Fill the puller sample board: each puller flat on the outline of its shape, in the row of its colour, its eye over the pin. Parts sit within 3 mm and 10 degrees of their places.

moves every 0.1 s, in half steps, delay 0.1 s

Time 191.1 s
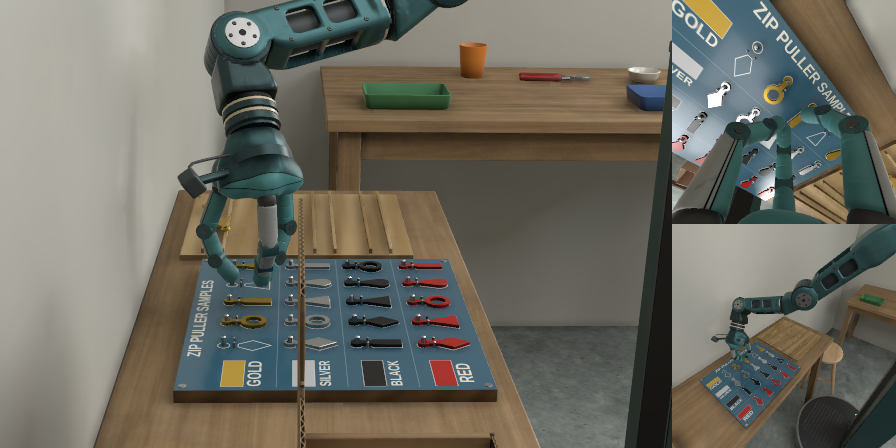C519 R479611530501600500456500590015t500492652i527516652m493504652e526531574

R496498556502420505500
R498498560504420505500
R498496560505418507500
R497496563505418507500
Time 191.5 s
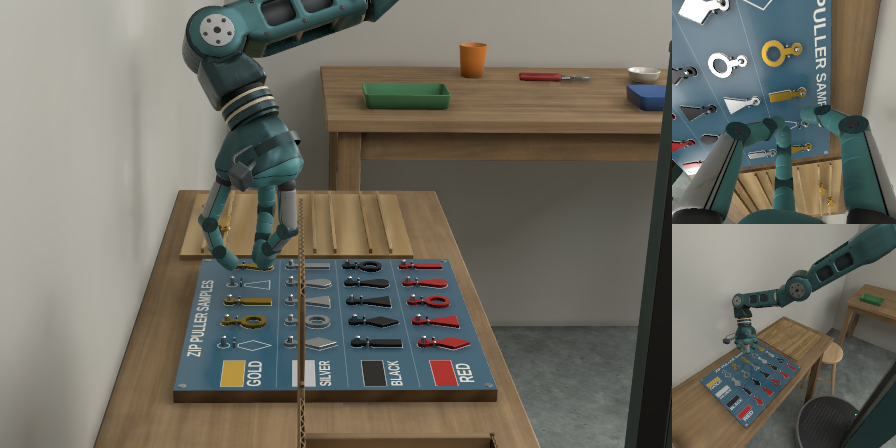C519 R478610544495600502410495542015t500492652i527516652m493504652e521526575

R497498563506418504500
R494498562510418502500
R491498563511418500500
R489498564510418498500
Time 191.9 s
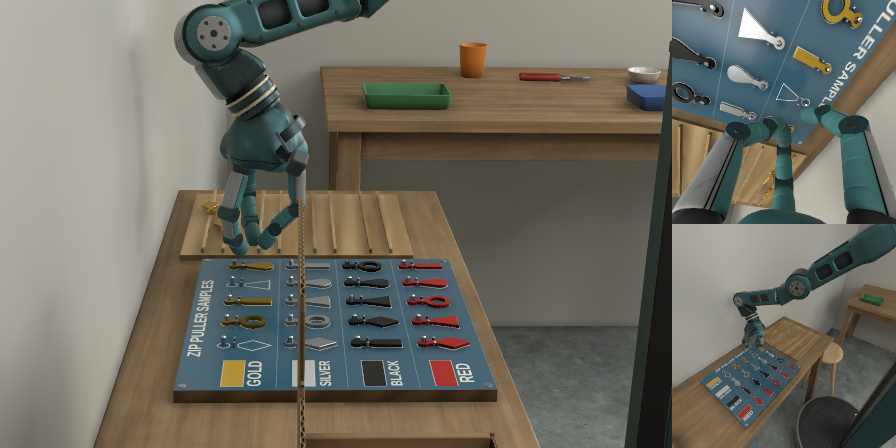C519 R477610556493600503401493490015t500492652i527516652m493504652e519525576

R486498563509416496500
R483500562510416493500
R482502563510418493500
R478502564508418492500
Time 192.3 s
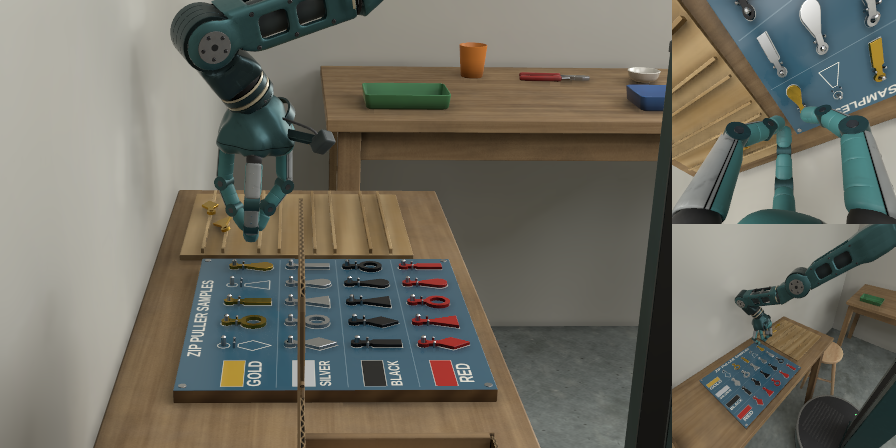C519 R473610570495600505425500434015t500492652i527516652m493504652e519526577

R478502564505416491500
R478500564503416492500
R481502565501418493500
R480502568499416494500
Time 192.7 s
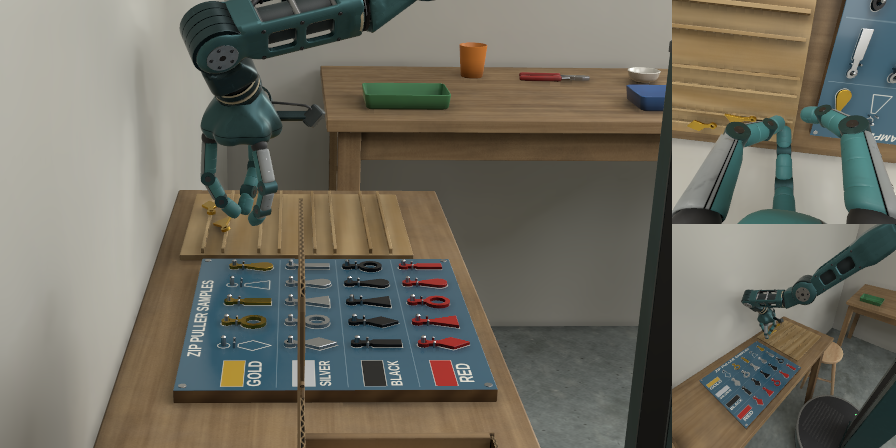C519 R469610584499600505477505403015t500492652i527516652m493504652e526535584

R481502565498416495500
R482502563498418496500
R482504563497418497500
R482504563497418497500
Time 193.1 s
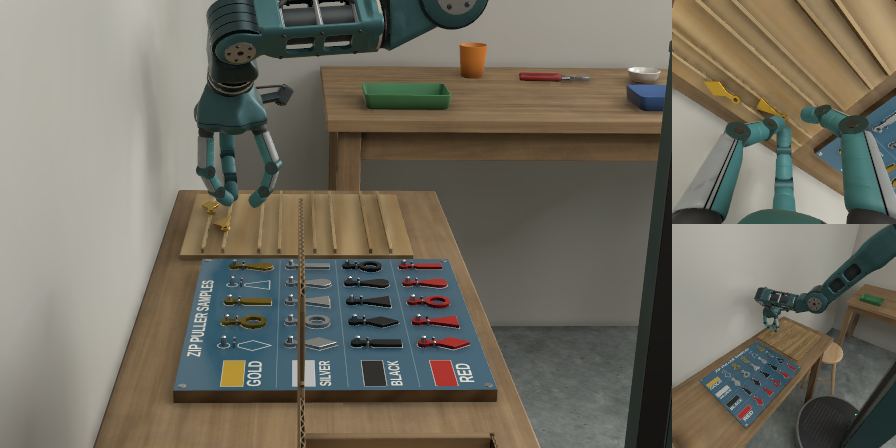C519 R465610598501600503538502407015t500492652i527516652m493504652e535543593

R483502560497422499500
R485502555496430502500
R487504549496438502500
R488508542498446501500
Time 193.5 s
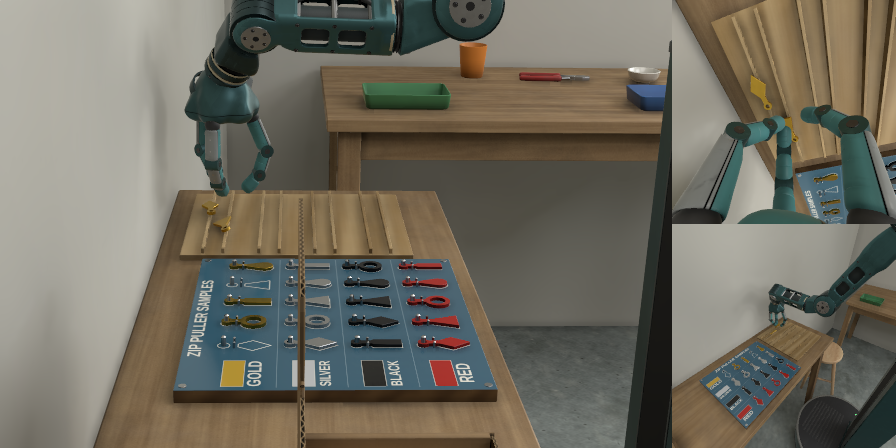C519 R461611610500600500579500439015t500492652i527516652m493504652e541547601

R489512535500458500500
R493512525500472500500
R496506515501484502500
hold
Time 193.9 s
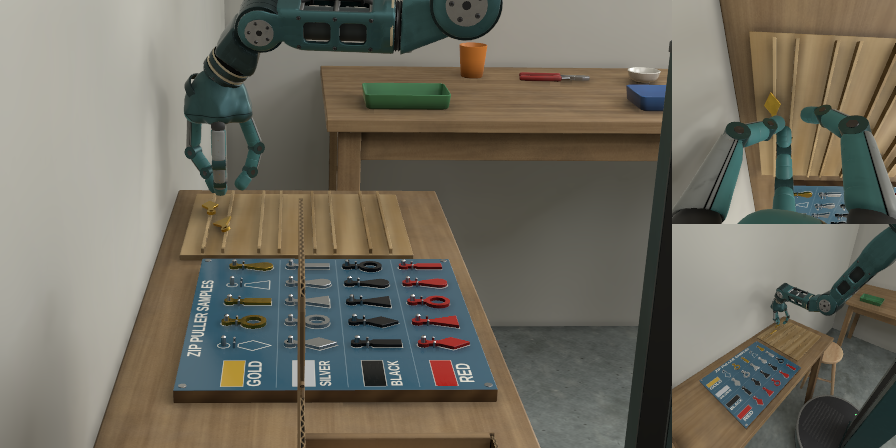C519 R459613616500600500591500459015t500492652i527516652m493504652e541547604

hold
hold
hold
Rt500489500i491495500
Rt500488499i492495502
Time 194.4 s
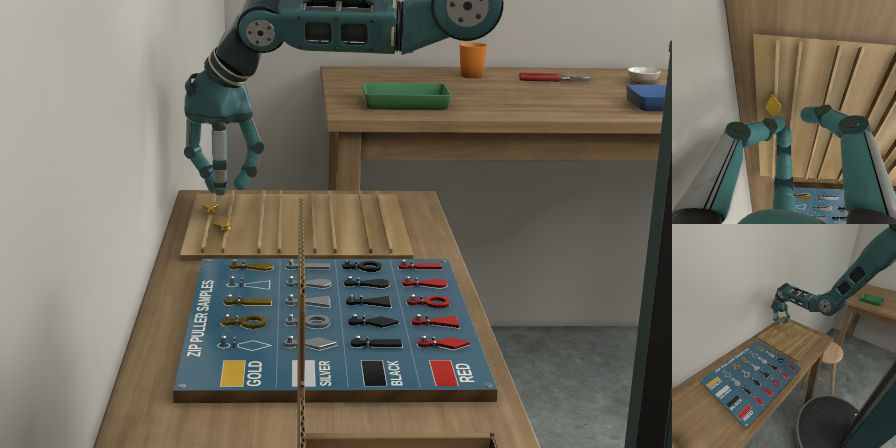C519 R459613616500600500591500459015t500492652i527516652m493504652e541547604

Rt500487499i492495501
Rt500483501i491495501
Ri489494499
Ri488493498
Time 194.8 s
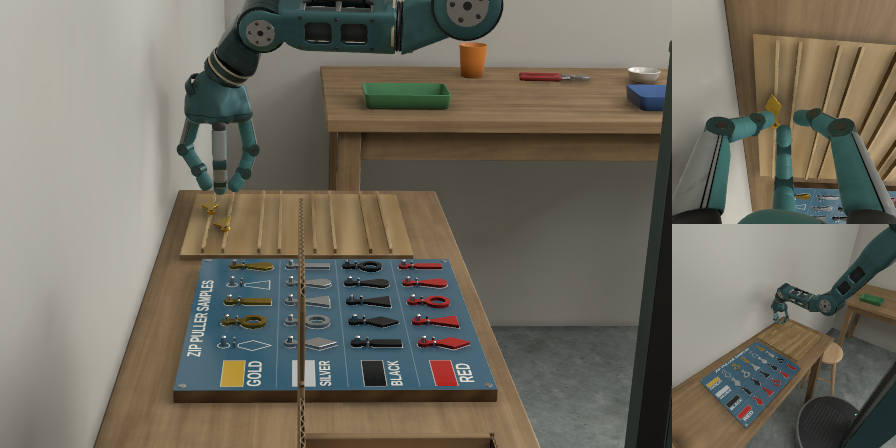C519 R459613616500600500591500459019t500472652i516509654m494503651e541547604

Ri491495497
hold
hold
R502508504492498506500
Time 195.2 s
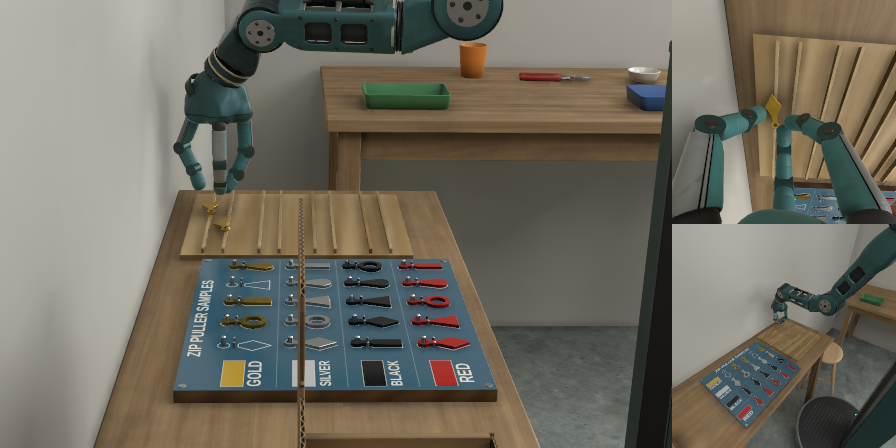C519 R459613616500600500591500459016t500467653i508505652m494503652e541547604

R501516506484498509500
R502520505488498507500
R501518502
R500516500
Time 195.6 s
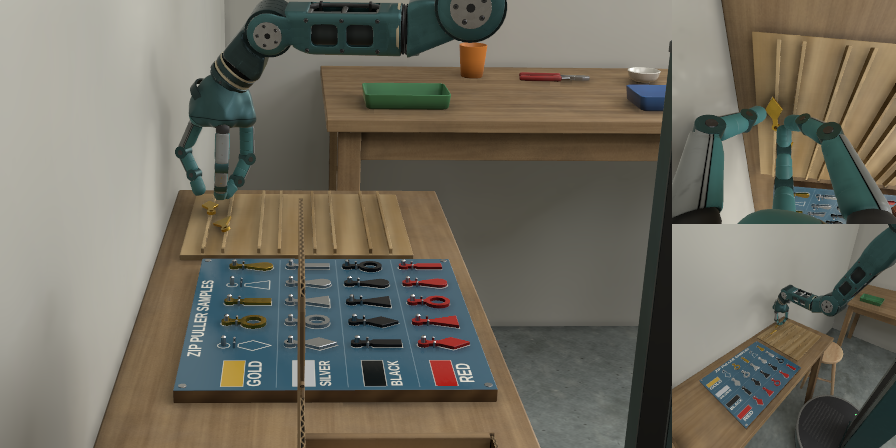C519 R460616617495600493592502461016t500467653i508505652m494503652e543548606

R497510499
hold
R500502500
hold
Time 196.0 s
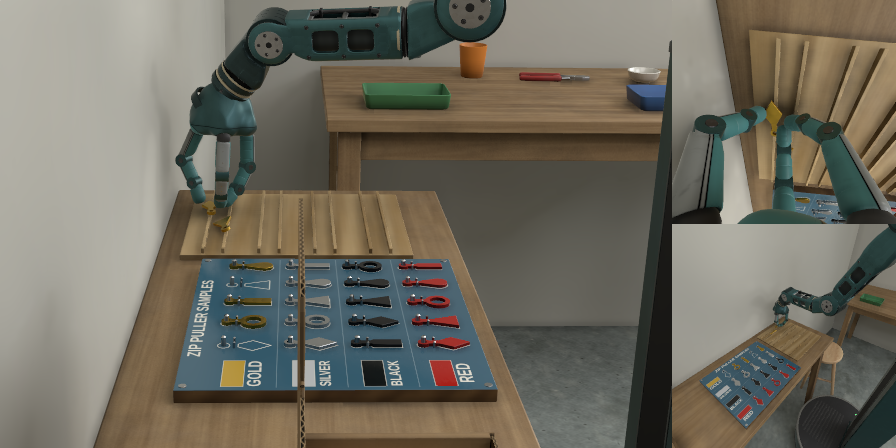C519 R459618617495600493592502461016t500467653i508505652m494503652e543548606

hold
Rt500504500i498499500m501499501
R498500501t500506500i496498500m502499501
Rt500506500
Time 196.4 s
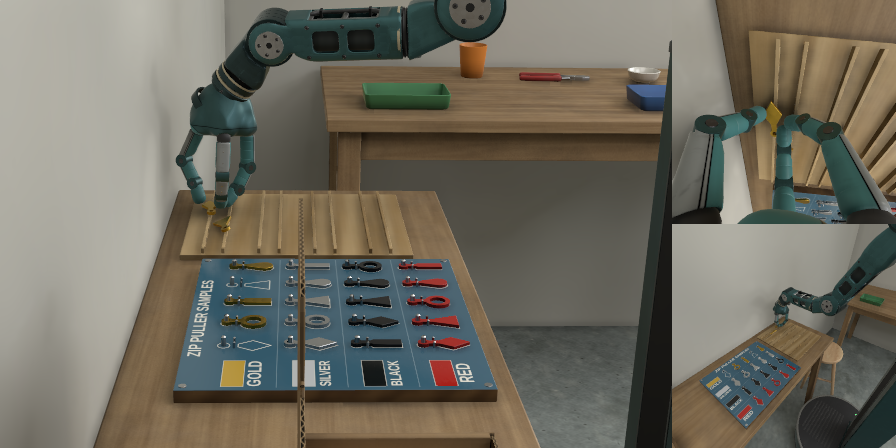C519 R459618617495600493592502461014t500470653i508505653m494504653e543548606

R498498501t500506499
Rt500506500i496498499
Rt500505500
Rt500505500
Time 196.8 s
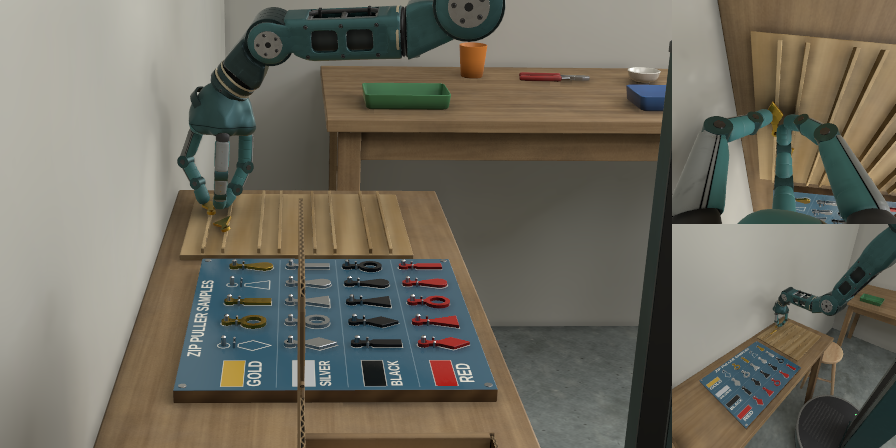C519 R459618617495600493592502461009t500477652i507504654m494504654e542548606

Rt500505500
Rt500505500
R500502500t500502499i493496496m506497497
Rt500505497i489494494m510494494
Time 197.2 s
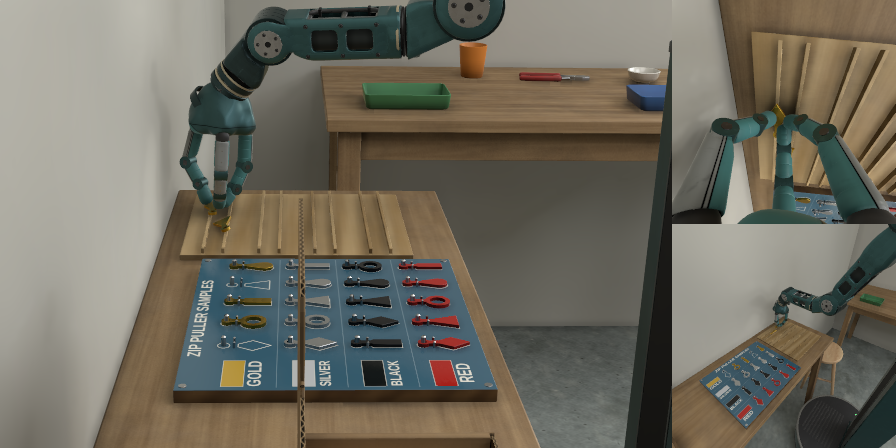C519 R459618617495600493592502461007t500481653i507504654m493504654e542548606

hold
R500496500t500505498i489494494m510494494
R500488500t500503499i488493493m511494493
R500484500t500498502i498499499m502499499
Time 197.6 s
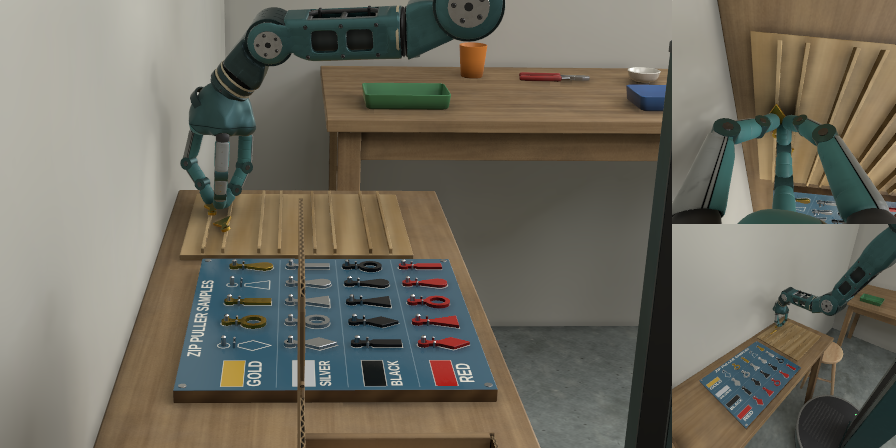C519 R459618617495600493592502461002t500486650i506503654m494503653e543548606

R500484500t500500502
R500486500t500501502
R500490500t500504501
Rt500504500i497498498
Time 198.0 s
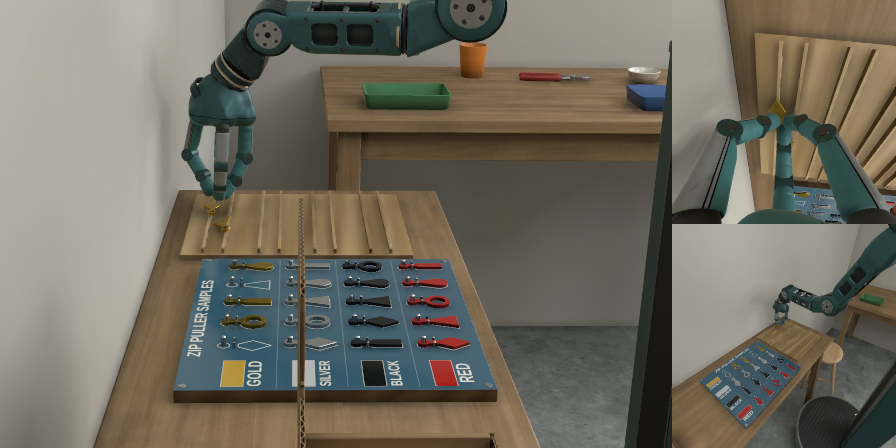C519 R459615617495600493592502461003t500487652i507504654m494504654e543548606

Rt500505500
Rt500505500
Rt500505500
R503498497t500503498i494497497m505497497
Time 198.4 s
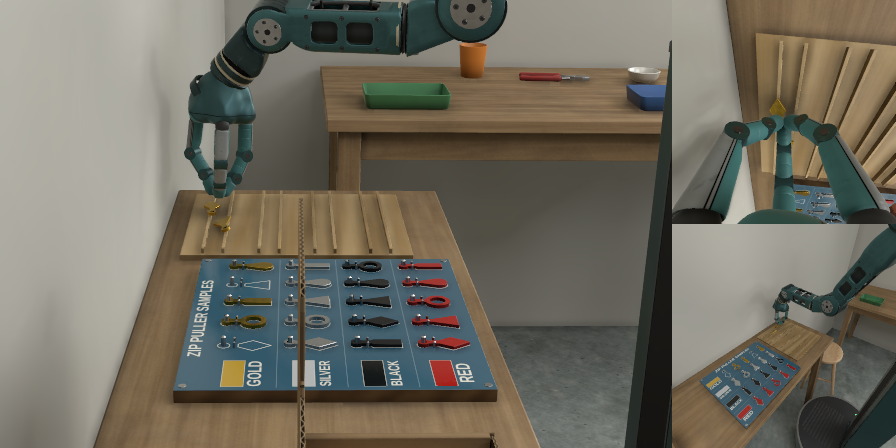C519 R459614617495600493592502461000t500491653i507504654m493504654e543548606

R511490480502500499500t500504497i492495496m507496496
R524484459503500497500
R537484440m507496496
R546486425504500498500
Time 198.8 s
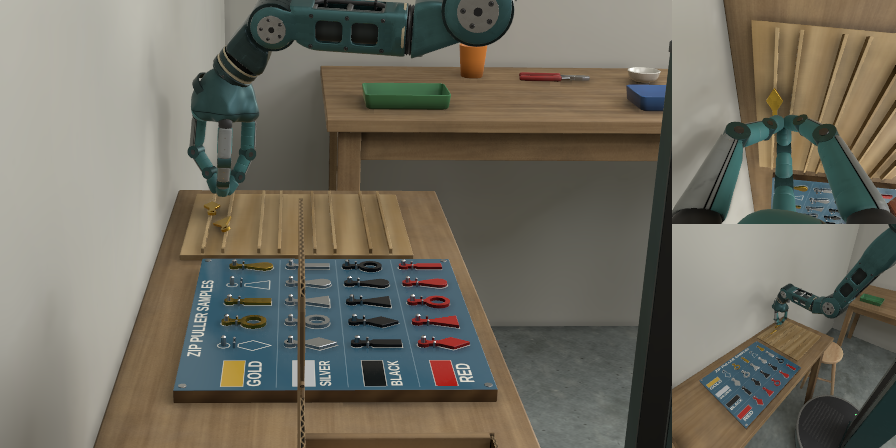C519 R462612611496600494592501461000t500491652i506504654m494504654e548550603

R552488414503502497500i493496496
R556490408503502497500
R560492402503500497500m506496496
R562492397i494496496
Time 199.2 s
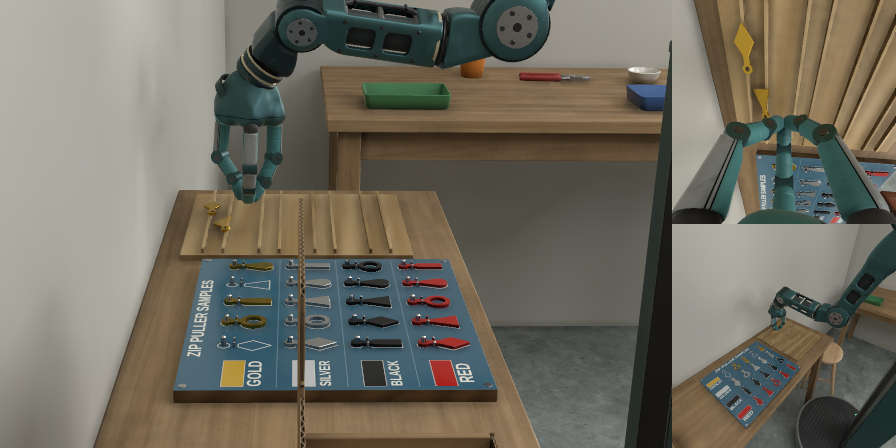C519 R474609592498600497592501460000t500491652i506504654m494504653e558554597

R563492394501500497500
R564492393
R563490394501500497500
R563490394501500497500
